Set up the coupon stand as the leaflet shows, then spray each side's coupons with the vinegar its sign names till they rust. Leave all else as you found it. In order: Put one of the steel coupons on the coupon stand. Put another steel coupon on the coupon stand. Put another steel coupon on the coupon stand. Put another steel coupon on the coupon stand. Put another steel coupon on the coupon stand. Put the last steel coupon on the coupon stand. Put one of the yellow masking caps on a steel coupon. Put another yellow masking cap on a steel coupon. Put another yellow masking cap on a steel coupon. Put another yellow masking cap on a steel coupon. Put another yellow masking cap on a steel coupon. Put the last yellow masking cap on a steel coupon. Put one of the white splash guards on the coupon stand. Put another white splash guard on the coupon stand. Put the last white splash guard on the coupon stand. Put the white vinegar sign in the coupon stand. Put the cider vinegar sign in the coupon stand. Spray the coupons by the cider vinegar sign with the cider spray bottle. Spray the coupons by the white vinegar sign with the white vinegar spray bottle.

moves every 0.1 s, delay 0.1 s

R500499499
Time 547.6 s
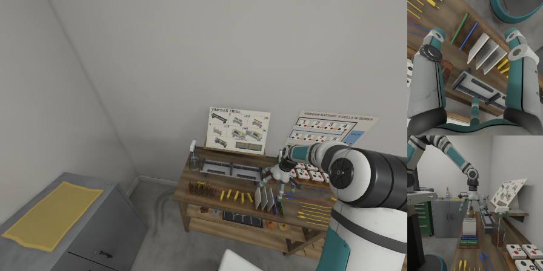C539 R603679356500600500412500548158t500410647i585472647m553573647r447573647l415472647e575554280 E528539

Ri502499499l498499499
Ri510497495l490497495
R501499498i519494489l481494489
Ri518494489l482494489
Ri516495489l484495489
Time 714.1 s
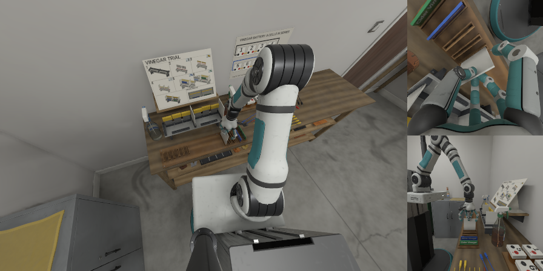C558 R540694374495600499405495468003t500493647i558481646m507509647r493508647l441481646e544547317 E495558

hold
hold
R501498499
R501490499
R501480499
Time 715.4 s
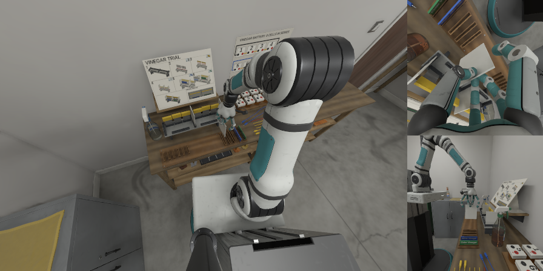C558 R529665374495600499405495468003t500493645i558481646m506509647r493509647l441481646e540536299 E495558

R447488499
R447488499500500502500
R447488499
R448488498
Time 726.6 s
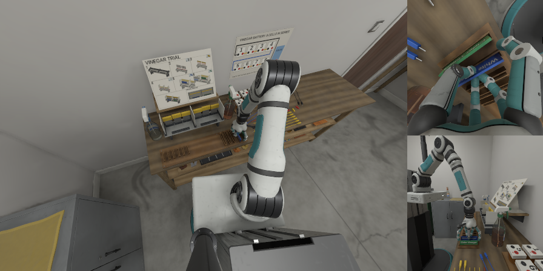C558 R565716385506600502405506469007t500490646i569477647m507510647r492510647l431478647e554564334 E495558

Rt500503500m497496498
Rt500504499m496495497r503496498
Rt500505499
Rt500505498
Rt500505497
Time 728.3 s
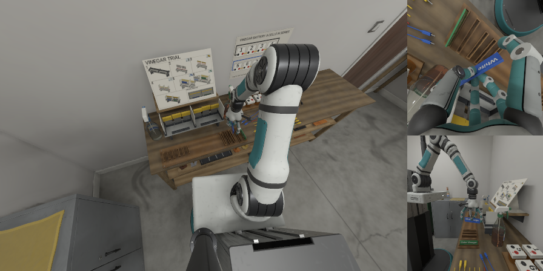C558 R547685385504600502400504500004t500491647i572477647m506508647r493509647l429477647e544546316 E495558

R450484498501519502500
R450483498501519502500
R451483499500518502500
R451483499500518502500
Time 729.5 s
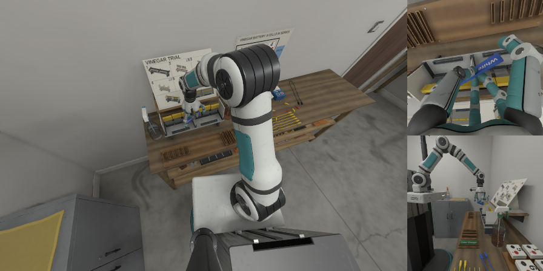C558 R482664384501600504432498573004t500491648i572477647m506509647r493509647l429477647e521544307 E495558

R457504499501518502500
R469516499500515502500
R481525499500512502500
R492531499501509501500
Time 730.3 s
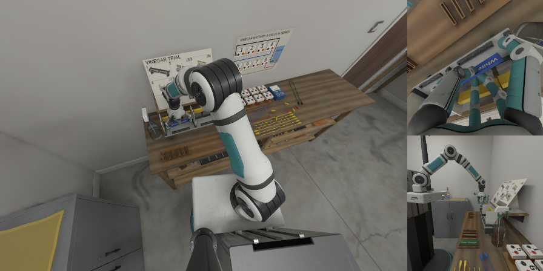C558 R461680384499600505463496593004t500491648i572477647m506509647r493509647l429477647e508555315 E495558

R501520499501503501500
R502511498
R502504499
R501500499
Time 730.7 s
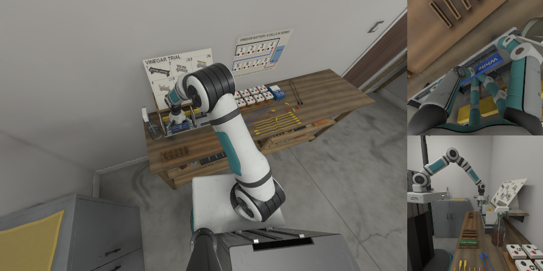C558 R461689384499600505467495594004t500491648i572477647m506509647r493509647l429477647e506559318 E495558

hold
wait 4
R502499499
hold
hold
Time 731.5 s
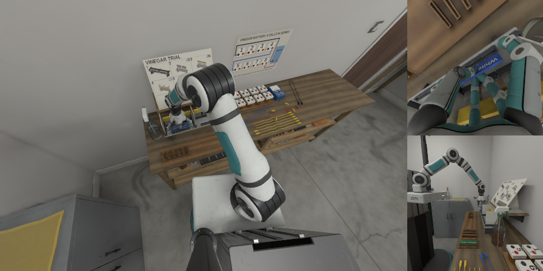C558 R461690384498600505467495594004t500491648i572477647m506509647r493509647l429477647e506559318 E495558

hold
R501500500496501498500
R502502500492502497500
R502507500492501497500
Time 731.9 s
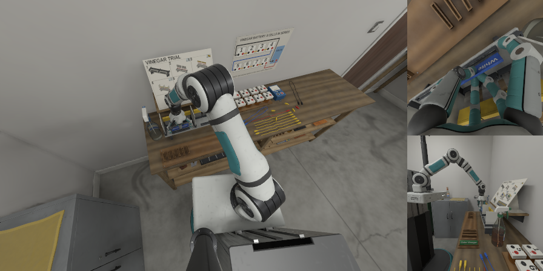C558 R461690384500600501468499595004t500491648i572477647m506509647r493509647l429477647e506560319 E495558

R501510499495501498500
R501510499
R501508499
R502505499
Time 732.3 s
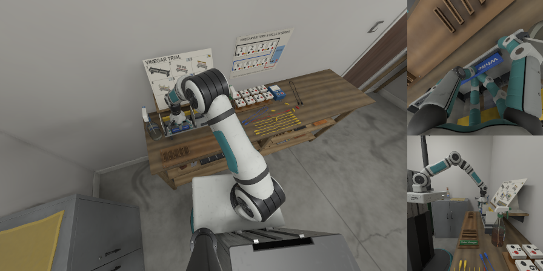C558 R461695384503600495470506595004t500491648i572477647m506509647r493509647l429477647e504565323 E495558

R502502499
hold
hold
Rt500496500m502502500r498502500
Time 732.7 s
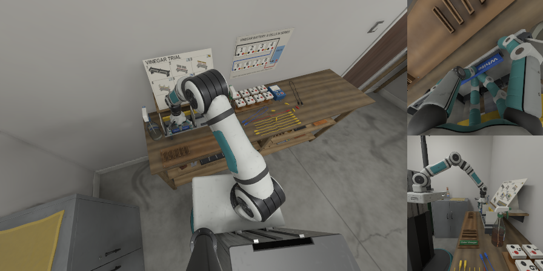C558 R461696384503600495470506595004t500491648i572477647m507509647r493509647l429477647e504566323 E495558

hold
Rt500496500r498503500
Rt500496500m502502500
Rt500496500m501503500r499503500
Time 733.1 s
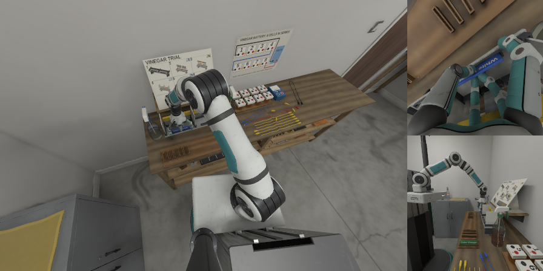C558 R462696384503600495470506595010t500488648i572477647m508510647r492511647l429477647e504566323 E495558

Rt500496500m501503500r498503500
Rt500496500m501503500
Rt500498499m502502500
hold
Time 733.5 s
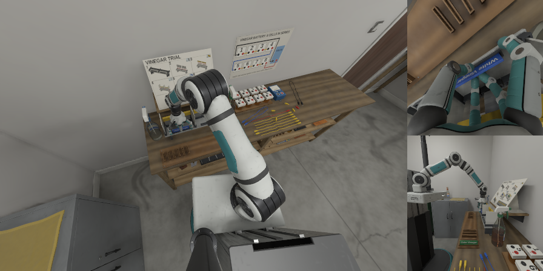C558 R462696384503600495470506595018t500482647i572477647m509513647r490514647l429477647e504566323 E495558

Rm501501500
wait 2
R501489499
R501478499500499500500
R501464499500495501500
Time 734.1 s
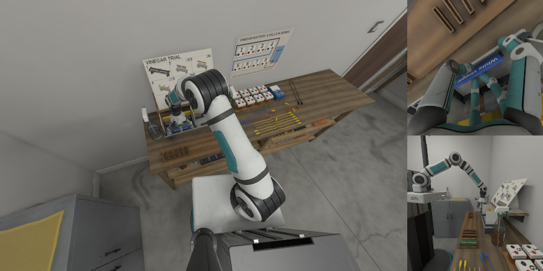C558 R462695384503600495470506595019t500482647i572477647m511514647r489514647l429477647e504565323 E495558

R501455499500490501500
R501449499500487501500
R502447499500485500500
R508447500500483501500
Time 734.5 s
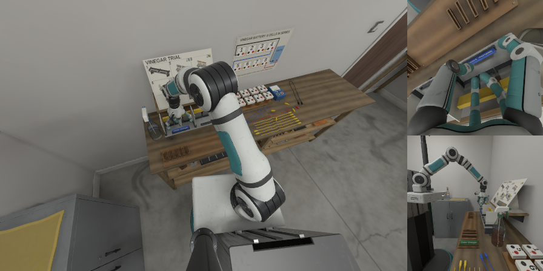C558 R461677384502600496458505591019t500482647i572477647m511514647r489514647l429477647e508557317 E495558

R517452500500480501500
R533472501500479501500
R546493501500479500500
R551510502500481500500l499499500
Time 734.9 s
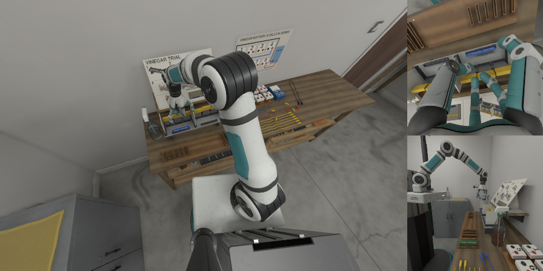C558 R469659384502600497434504575019t500482646i572477647m511515647r489514647l429477647e516548310 E495558

R551519501500483500500
R550522501500484500500
R550522501500485500500
R550522501500485501500
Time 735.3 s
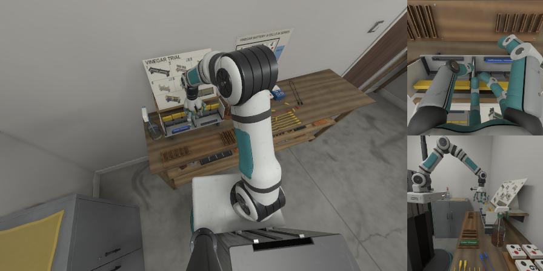C558 R490666385502600497417503555019t500482646i572477647m511515647r489514647l428476647e523545310 E495558

R550522501500485501500
R549522501501485500500
R549522501501485500500
R550522501501485500500
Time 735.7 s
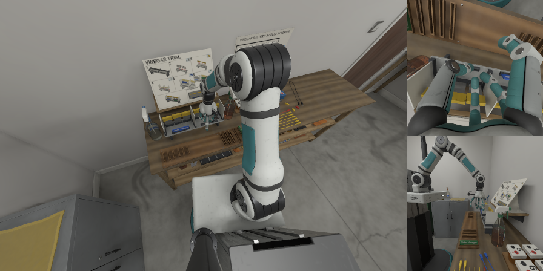C558 R511676386501600497406502535019t500482646i572477647m511515647r489514647l428476647e531545313 E495558

R550522501500485500500
R549522502500485500500
R549522501501485500500
R550522501501485500500
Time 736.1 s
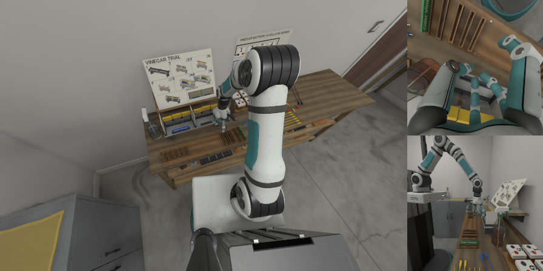C558 R529684386501600498401501516019t500482646i572477647m511515647r489514647l428476647e539548319 E495558

R550522501501485500500
R550522502501485500500
R549522501501485500500
R548522501500485500500
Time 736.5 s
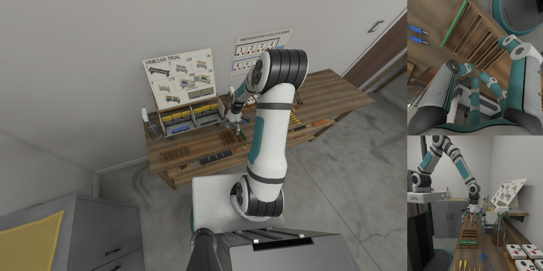C558 R553696387500600499400500491019t500482647i572477647m511515647r489514647l428476647e548553324 E495558

R546520501500486500500
R535515500501489500500
R523509500501493499500
R512505500500496499500
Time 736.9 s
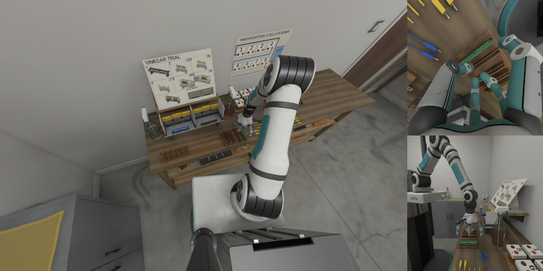C558 R571704388500600499404499471020t500482647i572477647m511515647r489514647l428476647e558559329 E495558

R505502500
R502500499
hold
R500499499
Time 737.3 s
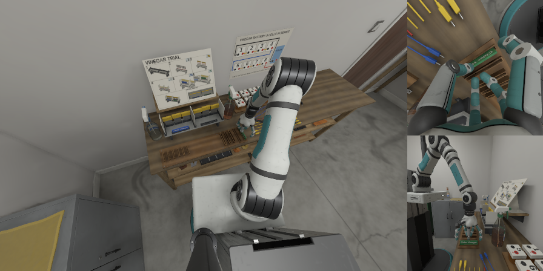C558 R574706388500600499405500468020t500482647i572477647m511515647r489514647l428476647e560561330 E495558

hold
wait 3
R499500499
hold
hold
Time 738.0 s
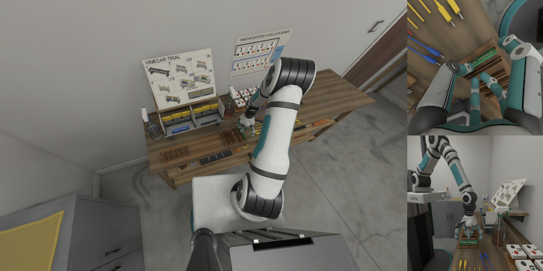C558 R574706388500600499405500468020t500482647i572477647m511515647r489514647l428476647e560561330 E495558

hold
R500505499501500500500
R500511499501500501500
R500516499
R501516500
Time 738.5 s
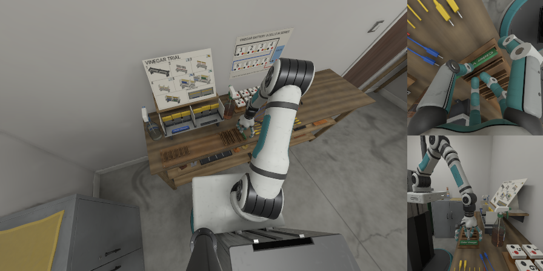C558 R574709388500600500405500468020t500482647i572477647m511515647r489514647l428476647e560562331 E495558

R500515499
R500512499
R500507499
hold
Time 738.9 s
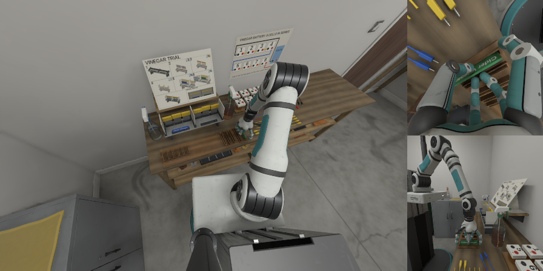C558 R574715388500600500405500468020t500482647i572477647m511515647r489514647l428476647e561567334 E495558

hold
Rt500504500m498498500r502498500
hold
Rt500504500m498498500r502498500
Rt500504500m498498500r502497500
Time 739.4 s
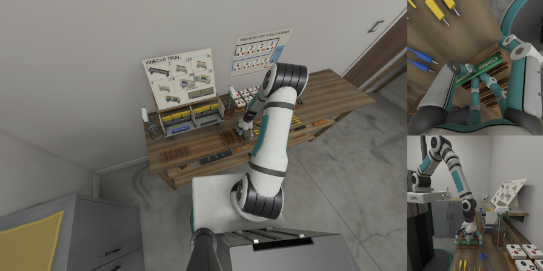C558 R574716388500600500405500468016t500485647i572477647m510513647r490513647l428476647e561567334 E495558

Rt500504500m498498500
Rt500504500m498497500r502497500
Rt500504500r502497499
Rm498497499r503496498
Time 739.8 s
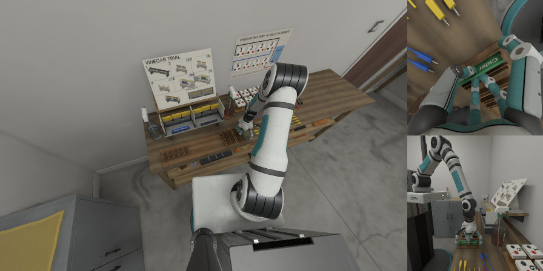C558 R574716388500600500405500468009t500489647i572477647m508511647r492511647l428476647e561567334 E495558

Rm497496499r503496498
Rt500503499m497496498r503496498
Rt500504498m497496498
Rm496495497
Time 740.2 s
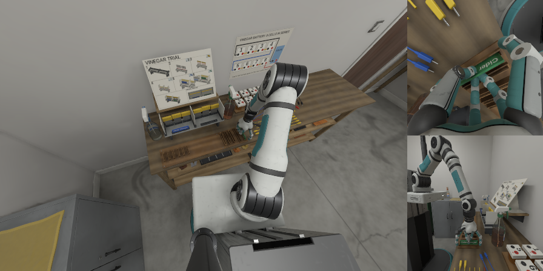C558 R574716388500600500405500468005t500491647i572477647m507509647r493509647l428476647e561567334 E495558

Rt500505497
hold
R500497499t500505497
R500489499
R500479499500502500500
R500465499501508500500
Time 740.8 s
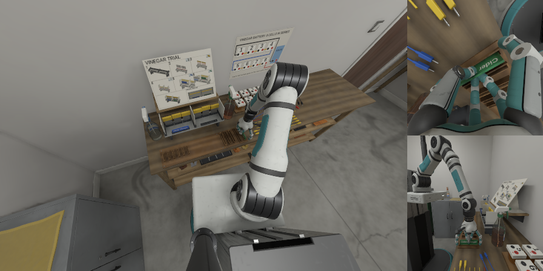C558 R574714388500600500405500468004t500491647i572477647m507509647r493509647l428476647e561566333 E495558

R500455499501514500500
R501447499500518500500
R500444499500520501500
R500443500500521501500
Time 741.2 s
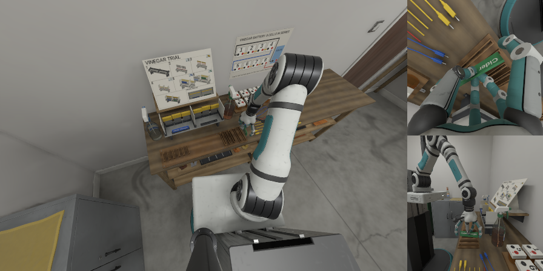C558 R574697388500600501401500486004t500491647i572477647m507509647r493509647l428476647e559555324 E495558

R498444500500521501500
R489447501500525501500
R478455503500528501500
R463476507500528501500
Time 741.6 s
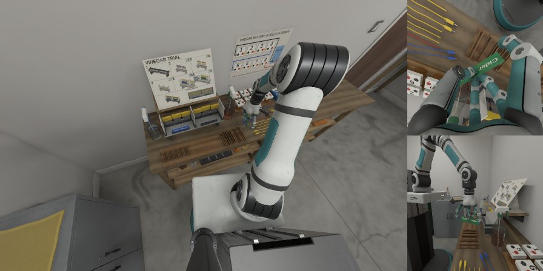C558 R572673388499600502402499519004t500491647i572477647m507509647r493509647l428476647e555544312 E495558

R452497509500527501500
R448512510500525501500
R448517510501522501500
R449519509501521501500
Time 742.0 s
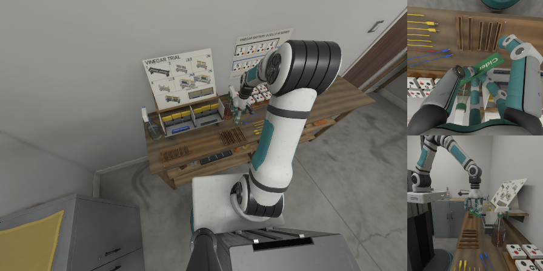C558 R553669393499600502417498556004t500491647i572477647m507509647r493509647l428476647e548543311 E495558

R449519509501521502500
R449519509501521502500
R449519509501521501500
R451520509500521501500
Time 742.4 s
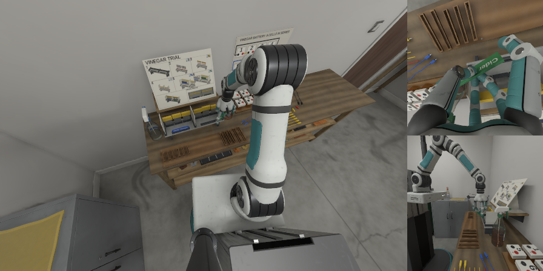C558 R531678397499600504438497579004t500491647i572477647m507509647r493509647l428476647e539548318 E495558

R455520508501520502500
R471520505501515502500
R487518502501510501500
R498511500500506501500
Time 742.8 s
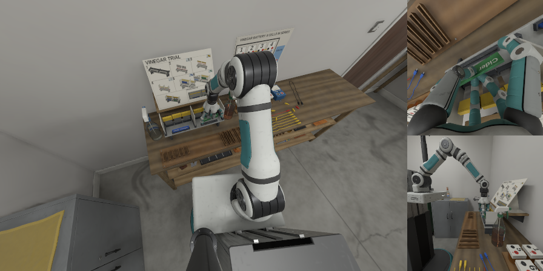C558 R514686400499600504460496592004t500491647i572477647m507509647r493509647l428476647e531555324 E495558

R500504499500503501500
R501501499
hold
hold
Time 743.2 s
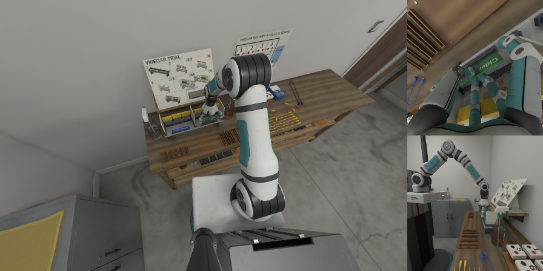C558 R512690401499600504468496595004t500491647i572477647m507509647r493509647l428476647e529557326 E495558

hold
hold
hold
R502498499
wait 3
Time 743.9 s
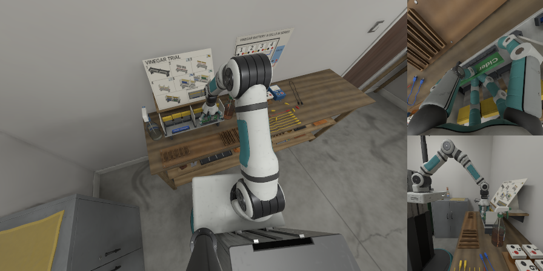C558 R512690401499600504468496595004t500491647i572477647m507509647r493509647l428476647e530557326 E495558

R501503499501501499500
R502506499501502498500
R502508498
R501509499500501500500
R501509499500501500500
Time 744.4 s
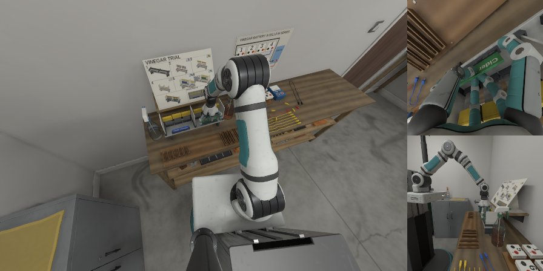C558 R512692401501600505469495595004t500491647i572477647m507509647r493509647l428476647e529558327 E495558

R501508499
R501505499
hold
hold
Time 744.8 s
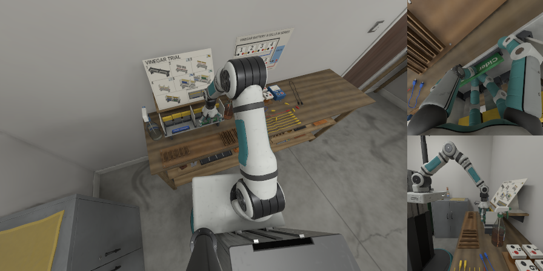C558 R512696401501600505470496595004t500491647i572477647m507509647r493509647l428476647e529560329 E495558

R502496499
R502491499
R501488499
R501489499
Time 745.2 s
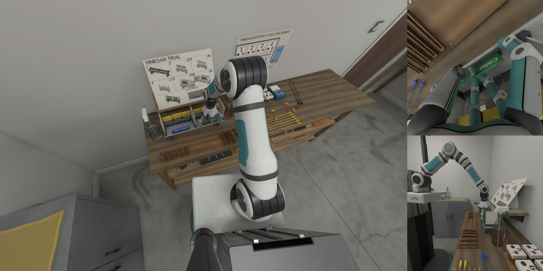C558 R512695401501600505470496595004t500491647i572477647m507509647r493509647l428476647e529559328 E495558

R501492499
hold
hold
hold
